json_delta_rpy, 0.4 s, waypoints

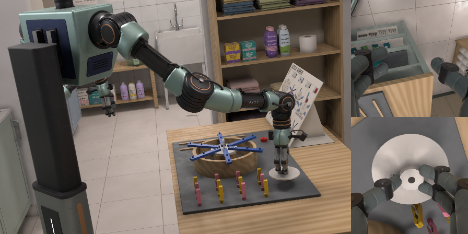R 376 -631 77, -4 -1 -100, -95 -30 4, 19, tips 0 -18 144, 12 19 146, -12 18 146. L 418 277 175, 25 0 -97, 79 58 20, 54, tips 0 36 145, 12 -35 147, -12 -35 146. Base. Camera -982 -1418 789, 70 65 -30, 65 -75 -12

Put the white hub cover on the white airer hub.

{"right": {"position": {"x": 15.5, "y": 92.6, "z": 64.9}, "rotation": {"roll": 0.5, "pitch": -0.2, "yaw": 19.1}, "grip": 0.03, "thumb": {"thumb_x": 0.0, "thumb_y": 24.5, "thumb_z": -12.0}, "index": {"index_x": 0.0, "index_y": -21.5, "index_z": -9.0}, "middle": {"middle_x": 0.0, "middle_y": -19.6, "middle_z": -7.9}}, "left": {"position": {"x": -0.9, "y": 0.4, "z": 0.2}, "thumb": {"thumb_x": 0.0, "thumb_y": -0.2, "thumb_z": 0.1}, "index": {"index_x": 0.0, "index_y": -0.4, "index_z": -0.4}, "middle": {"middle_x": 0.0, "middle_y": -0.4, "middle_z": -0.4}}}
